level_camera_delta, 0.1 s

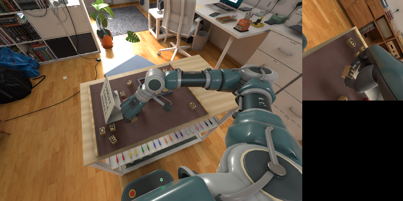R -85 489 252, -13 98 15, -77 -1 -63, 14, tips 15 25 124, 16 66 125, 7 43 72, -10 40 64, -21 40 58. Base. Camera 550, 0 81 58, 100 0 0

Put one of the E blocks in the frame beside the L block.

R511491538500505500486t501514496i502487496m500500497r500500498l501500499 B500500500
